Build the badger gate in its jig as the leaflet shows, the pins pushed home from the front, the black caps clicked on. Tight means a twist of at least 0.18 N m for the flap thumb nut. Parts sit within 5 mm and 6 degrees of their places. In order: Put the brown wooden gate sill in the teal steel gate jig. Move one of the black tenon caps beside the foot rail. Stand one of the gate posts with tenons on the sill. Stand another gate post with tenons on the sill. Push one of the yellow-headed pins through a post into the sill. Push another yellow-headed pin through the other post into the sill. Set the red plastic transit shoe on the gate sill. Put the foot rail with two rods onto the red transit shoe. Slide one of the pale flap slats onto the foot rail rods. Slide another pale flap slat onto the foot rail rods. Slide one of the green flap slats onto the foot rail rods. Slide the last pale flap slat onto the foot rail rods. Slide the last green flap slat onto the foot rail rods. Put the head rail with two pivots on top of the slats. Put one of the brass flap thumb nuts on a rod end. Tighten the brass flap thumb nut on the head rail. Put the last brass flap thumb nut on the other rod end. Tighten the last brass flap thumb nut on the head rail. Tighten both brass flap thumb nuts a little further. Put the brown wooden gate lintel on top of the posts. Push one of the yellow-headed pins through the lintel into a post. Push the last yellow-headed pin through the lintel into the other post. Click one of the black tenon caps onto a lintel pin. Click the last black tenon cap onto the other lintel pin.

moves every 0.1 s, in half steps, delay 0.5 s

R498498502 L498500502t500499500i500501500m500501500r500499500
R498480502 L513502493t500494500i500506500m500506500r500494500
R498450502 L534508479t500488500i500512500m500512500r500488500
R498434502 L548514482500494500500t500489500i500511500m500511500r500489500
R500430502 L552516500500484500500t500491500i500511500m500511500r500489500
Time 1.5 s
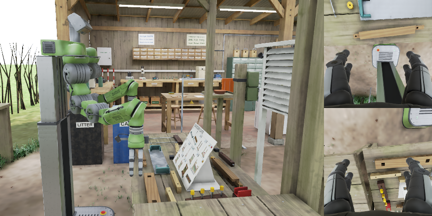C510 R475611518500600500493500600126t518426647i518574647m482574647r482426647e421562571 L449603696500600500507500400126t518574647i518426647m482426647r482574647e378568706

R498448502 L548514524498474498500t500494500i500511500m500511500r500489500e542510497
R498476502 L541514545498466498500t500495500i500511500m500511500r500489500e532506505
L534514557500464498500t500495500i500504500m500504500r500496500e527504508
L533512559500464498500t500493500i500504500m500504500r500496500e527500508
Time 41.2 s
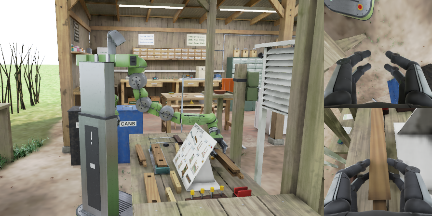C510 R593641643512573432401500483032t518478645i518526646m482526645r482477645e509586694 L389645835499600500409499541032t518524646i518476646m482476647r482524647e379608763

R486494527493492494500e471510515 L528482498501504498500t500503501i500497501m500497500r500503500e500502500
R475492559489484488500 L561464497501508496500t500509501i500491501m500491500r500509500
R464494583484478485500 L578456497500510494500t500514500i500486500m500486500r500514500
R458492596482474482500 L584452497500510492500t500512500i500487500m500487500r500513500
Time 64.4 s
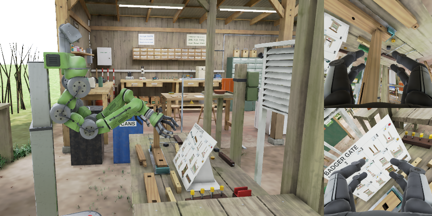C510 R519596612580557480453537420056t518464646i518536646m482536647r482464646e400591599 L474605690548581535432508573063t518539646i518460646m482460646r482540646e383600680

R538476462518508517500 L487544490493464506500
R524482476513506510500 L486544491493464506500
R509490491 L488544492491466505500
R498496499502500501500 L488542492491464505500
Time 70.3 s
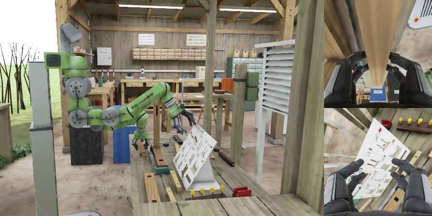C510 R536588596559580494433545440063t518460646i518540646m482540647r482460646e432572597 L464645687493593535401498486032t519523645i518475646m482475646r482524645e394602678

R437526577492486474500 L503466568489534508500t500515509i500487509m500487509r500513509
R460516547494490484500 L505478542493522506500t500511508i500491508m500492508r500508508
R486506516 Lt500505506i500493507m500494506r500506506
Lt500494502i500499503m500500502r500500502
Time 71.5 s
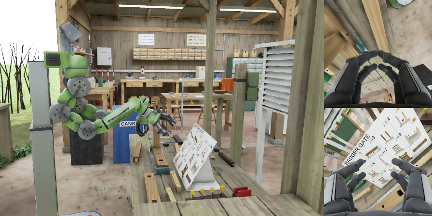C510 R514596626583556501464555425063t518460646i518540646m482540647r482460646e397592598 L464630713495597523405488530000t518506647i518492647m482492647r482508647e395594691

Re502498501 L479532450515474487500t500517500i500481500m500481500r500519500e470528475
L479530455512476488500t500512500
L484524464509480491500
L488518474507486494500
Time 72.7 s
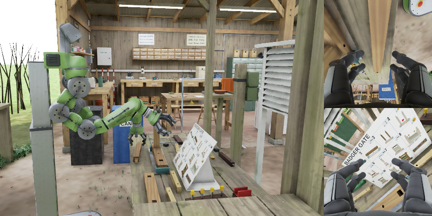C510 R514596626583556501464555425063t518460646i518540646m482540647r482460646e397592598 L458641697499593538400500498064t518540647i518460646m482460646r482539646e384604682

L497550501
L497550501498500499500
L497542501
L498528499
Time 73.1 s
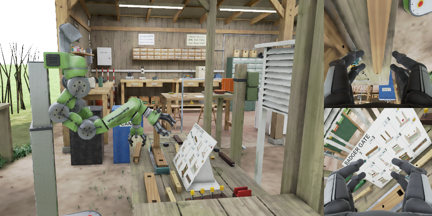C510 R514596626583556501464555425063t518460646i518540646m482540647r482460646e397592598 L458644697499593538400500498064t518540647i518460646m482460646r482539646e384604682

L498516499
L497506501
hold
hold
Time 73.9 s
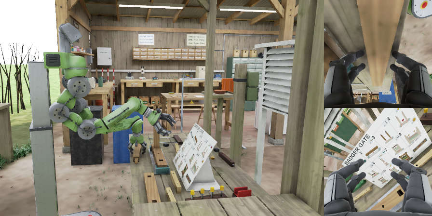C510 R514596626583556501464555425063t518460646i518540646m482540647r482460646e397592598 L458658697499593537400500498064t518540647i518460646m482460646r482539646e382608683

Lt500495500i500505500m500505500r500495500
Lt500495500i500505500m500505500r500495500
Lt500494500i500505500m500505500r500495500
Lt500494500i500505500m500505500r500495500
Lt500494500i500505500m500505500r500495500
Lt500494500i500505500m500505500r500495500
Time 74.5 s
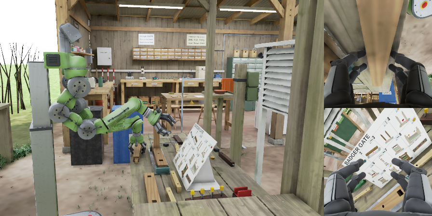C510 R514596626583556501464555425063t518460646i518540646m482540647r482460646e397592598 L458658697499593537400500498054t518535647i518465646m482465647r482535646e382608683

Lt500499499i500505500m500505500r500495500
Lt500496498i500503499m500504499r500497499
Lt500475490i500532487m500532487r500469487
Lt500459478i500552467m500553467r500448467
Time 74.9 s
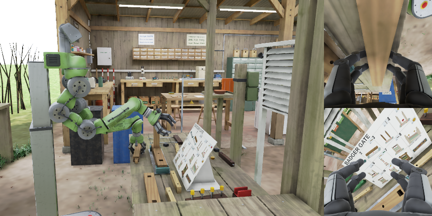C510 R514596626583556501464555425063t518460646i518540646m482540647r482460646e397592598 L458658697499593537400500498041t518528647i518470647m482471647r482529646e382608683

Lt500452468i500560451m500560451r500441452
R492508507506502496500 L500490500
R483522518515506492500 L500480500m500560451r500443453
R474534527521508488500 L498462499t500455470r500444454
R467538533527510484500 L498442499
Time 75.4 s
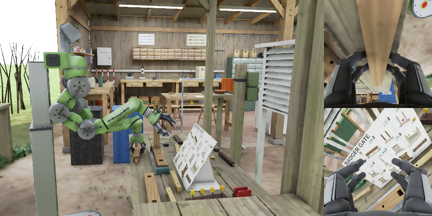C510 R514596626583556501464555425063t518460646i518540646m482540647r482460646e397592598 L458658697499593537400500498035t518525646i518474646m482474646r482525646e382608683

R462538533532510484500 L498446499
R459534531534508485500 L498466499
R457528526535508488500 L500486500
R456522523535508488500 L500494500
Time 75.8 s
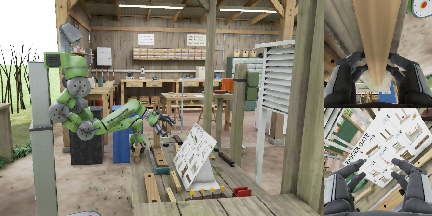C510 R513598628585553502464560429064t518460646i518540646m482540647r482460646e394594598 L458656697499593537400500498032t518522645i518474646m482474646r482523645e382608683

R453516520535506488500
R450510516536506488500
R449506514537504491500
R449504514537504491500 L498496499
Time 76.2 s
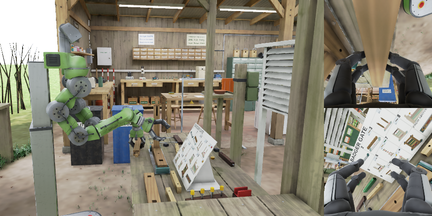C510 R506606635590542506467578447064t518460646i518540646m482540647r482460646e385599593 L458647697500593537400500498032t518522645i518474646m482474646r482523645e383606683

R452502513537504491500 L505474485494506504500
R452500513537502491500 L515444463483512508500
R451500510537502493500e492504479 L524424445475516510500e544436496
R451498510537502493500 L528418436472520513500
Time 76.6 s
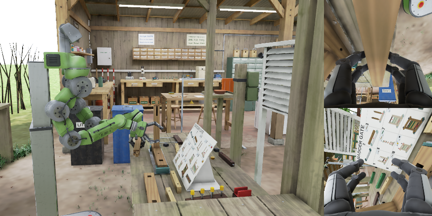C510 R496610640594531511473592471064t518460646i518540646m482540647r482460646e377602585 L458646697499593537400500498032t518522645i518474646m482474646r482522645e384606683

R450498512536502490500 L531416430472520513500
R450500512536502490500 L530418428472520513500
R450500512537502491500m500503499 L521418422470520512500t500455471i500560450m500560451r500444457
R452496517540500490500 L510422403466518511500t501454469i500559452m500560452r500444455
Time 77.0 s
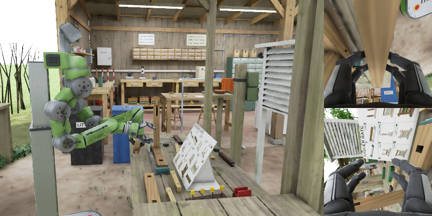C510 R485610643596521516479598498064t518460646i518540646m482540647r482460646e373604577 L459641694498595532400497503032t518522645i518474646m482474646r482523645e387603682

R454490527544502487500m500509499 L496434387467520509500
R454500518542506491500m500503500e528512502 L487448401471522504500e502446481
R455500516540504490500 L489460420473526501500t500458473r500441450e499462488
R456494523541500488500i500506501m500520504 L493470430472532498500t500486492i500542462m500552458r500436450e500470491
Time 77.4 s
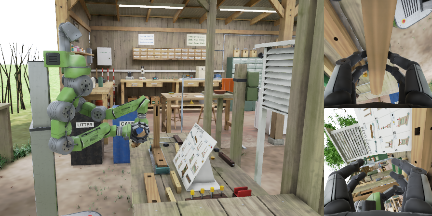C510 R475610645598510519486596524063t518460646i518539646m482535647r482460646e373604568 L465625680491598515403488519032t518523645i518475646m482474646r482522644e397583680

R454492531539500487500i500505501m500537508 L503480451476534495500t501483490i500539464e503478493
R470498517528502491500m500520502e526510524 L511488485487524494500
R486498511i500509501m500512501
Ri500509500m500498500 Lt500483489i500540462
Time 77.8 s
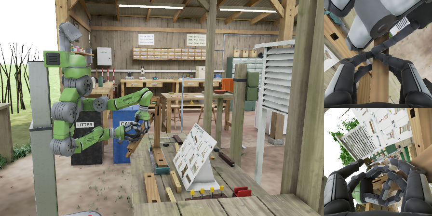C510 R464609647598498520492587549059t518460646i518535646m482523642r482460646e379604561 L466613661485599498408487537000t518497633i518491641m482482643r482530646e401567677

Ri500502500m500495500 Lt500484489
Ri500499499 Lt500488492i500535469m500549465r500439457
R497498501i500498500m500497500 L497498501500500500500t500493496i500529477m500543473r500444466
Ri500498500 Lt500499499i500522484m500537480r500450474
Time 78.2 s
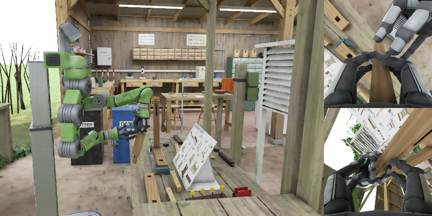C510 R456608651597485519498572569059t518460646i518535646m482544647r482460646e387607563 L466608651486598486419496558000t518499634i518493642m482482643r482530646e401562676

L497498501t500504502i500514491m500531486r500458482
Lt500510505i500505496m500523491r500467488
Lt500515507i500495501m500515495r500477493
Lt500519508i500485504m500506498r500488497
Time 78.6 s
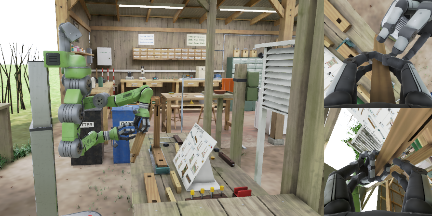C510 R456608651597484518498571570066t518460646i518542647m482542647r482460646e387607564 L467608651486598485419497559000t518499634i518493642m482481643r482530646e402562676

Lt500508504i500492503m500513496r500482495
Lt500483491i500522486m500540479r500457478
Lt500464477i500545462m500557456r500441456
Lt500468478i500541463m500559451r500440451
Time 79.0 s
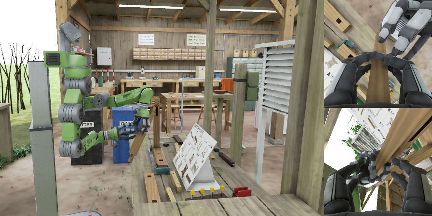C510 R456608651597484518498571570064t518460646i518540647m482540647r482460646e387607564 L467608651485598485419497559000t518503635i518493642m482478646r482528646e402562676

Lt500478485i500529476m500557456r500443456
Lt501484490i500523484m500552465r500448465
Lt501490493i500516490m500546473r500454473
Lt500496497i500509495m500539480r500461480
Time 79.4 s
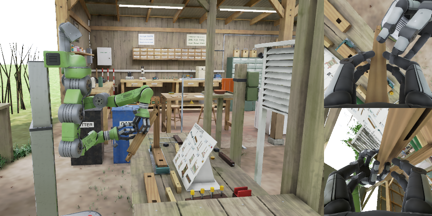C510 R456608651597484518498571570064t518460646i518540647m482540647r482460646e387607564 L466608651485598485419497559006t518513640i518491641m482476646r482525646e402562676

Lt500502500i500501500m500531487r500469487
Lt500507503i500492504m500522492r500478492
Lt500513505i500483507m500512497r500488497
Lt500515506i500478508m500503499r500496499
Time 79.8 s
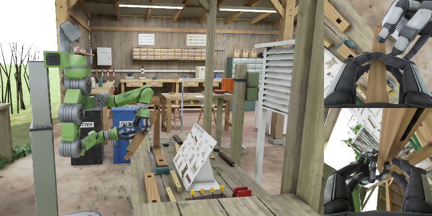C510 R456608651597484518498571570064t518460646i518540647m482540647r482460646e387607564 L466608651485598485419497559000t518506637i518497637m482476646r482524646e402562676

Lt500491496i500511494m500532486r500468486
Lt500468482i500541470m500553465r500447465
Lt500461473i500549456m500555453r500445453
R497500501 Lt500473481i500535470m500539466r500461466
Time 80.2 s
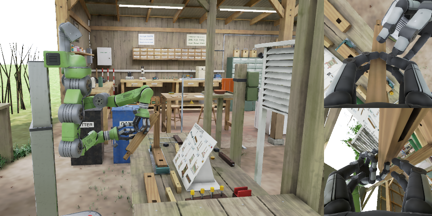C510 R456608651597484518498571570064t518460646i518540647m482540647r482460646e387607564 L466608651485598485419497559000t519510639i518495639m482475646r482525646e402562676

Lt500517509i500482511m500487509r500513509
Lt500516509i500484512m500489509r500511509
Lt500512506i500486509m500491507
Lt500502502i500496503m500498503r500503503
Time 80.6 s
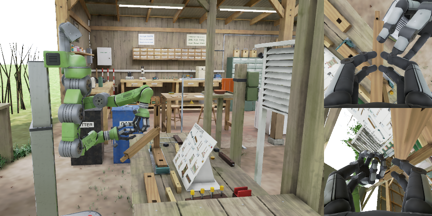C510 R456607651597484518498571570064t518460646i518540647m482540647r482460646e387607564 L467608651486598485419497559000t519507638i518496637m482495639r482505638e402562676

Lt500497500i500503500m500502500r500498500
Lt500497500i500504500m500504500r500497500
Li500504500m500505500r500496500
Lt500498500i500505500r500496500
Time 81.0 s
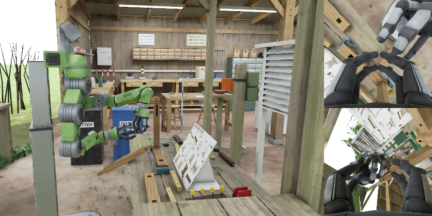C510 R456608651597484518498571570064t518460646i518540647m482540647r482460646e387607564 L467608651486598485419497559011t519516644i518488644m482490644r482510644e402562676

Li500505500m500505500r500496500
Lt500498501i500505500m500505500r500496500
Lt500498501i500506500r500496500
Lt500497500r500496500
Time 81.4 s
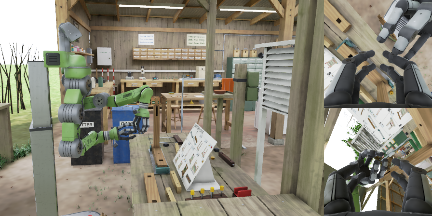C510 R455608651597484518498571570064t518460646i518540647m482540647r482460646e387607564 L466608651486598485419497559016t519517646i518486647m482488647r482512646e402562676

R494498499e502512496 Lt500495500m500502499
R479502497 Lt500495500i500502499
R461504493 Lt500495500
R447508490500498500500 Lt500495500
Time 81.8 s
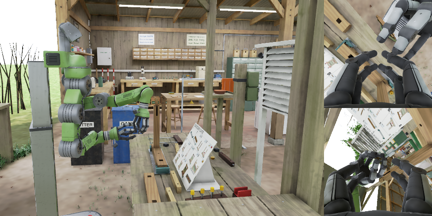C510 R456608651597484518498571570064t518460646i518540647m482540647r482460646e387607564 L466608651486598485419497559008t519515646i518491647m482493647r482508647e402562676

R441516490498498504500 Lt500499499i500503499m500504498r500496498
R452528495491496514500 Lt500491496i500514493m500515493r500485493
R469538501483494523500 Lt500496498i500507497m500508497r500492497
R479544503479494530500
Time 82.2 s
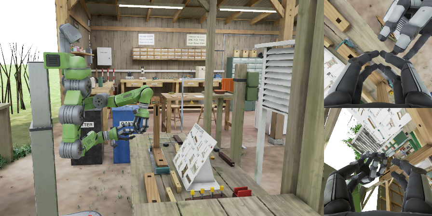C510 R454608651597485518498571570064t518460646i518540647m482540647r482460646e388608563 L466609651485598486419497559000t519510647i518495647m482493648r482507647e402563676

R481544502480492533500 L496498505
R480542504481492531500 L490502522502496496500t500497499i500505498m500507497r500493497
R481540507479492530500 L482506542504492495500
R481538509478492532500 L471512570507486494500t500497498r500494497
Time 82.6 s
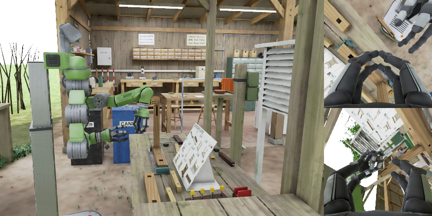C510 R443612649597490521493573568064t518460646i518540647m482540647r482460646e397607562 L466608651486598485419497559000t519508646i518496647m482494647r482506647e402563676

R479538508480492533500 L462516590508482493500m500506497
R480542504480492533500 L458516599511480492500
R480546500480492533500e491496496 L458516599511478492500t500497499e446542530
R478548496481492531500e491496496 L458516599511478492500e450548525
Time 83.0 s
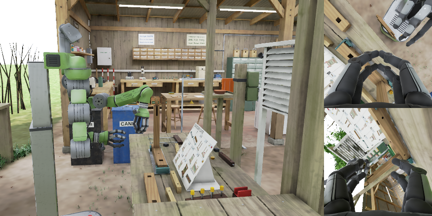C510 R439622650595515526472578556064t518460646i518540647m482540647r482460646e401606560 L466608653487598486418497558000t519508647i518496647m482494647r482506647e400563677

R478550494481490531500e493496497 L458514599511480492500i500504498r500495497e451540523
R478552490480488533500e477494487 L456512599512480494500e453530520
R476550489481488531500e485494491 L454512598512480494500m500505497e459530516
R474548485483490532500 L454510598511480494500t500498499
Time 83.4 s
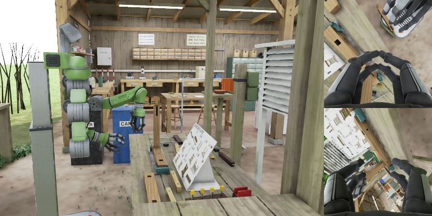C510 R435632651587542527450576542064t518460646i518540647m482540647r482460646e399605560 L459612671494599490412499547000t519508646i518496647m482494647r482506647e389569683

R470546484482490534500 L454508598511480496500r500495498
R468542483480488533500 L452508597511480496500
R466540482481488531500 L452508597511480496500
R466538479481490531500 L452506597511480496500
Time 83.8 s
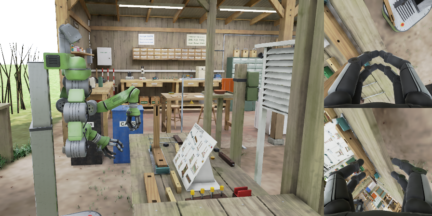C510 R430644650572565525431567527064t518460646i518540647m482540647r482460646e395604558 L451615693502600497405503532000t519508646i518496647m482494647r482506647e378578689

R465538477481490531500 L452506597511480496500
R463540476483488532500 L450506596512480497500e479510508
R460542472483488532500 L449504595512480497500m500504498r500496498e480504506
R456548466483488532500 L447502594512480494500
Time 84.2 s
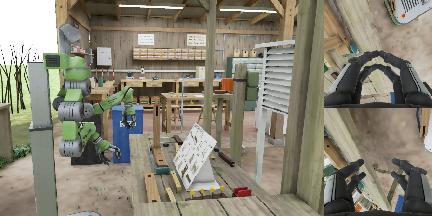C510 R423655646552583520415550513064t518460646i518540647m482540647r482460646e390603557 L442616714506600504402505518000t519509646i518496646m482494646r482506646e369583692

R455552463485488533500 L445502593512478494500
R459548465486488529500e479510503 L444500591513478495500e497508507
R465540470489490524500e490506502 L442500590513480495500e492514512
R480522482 L439498588514480493500
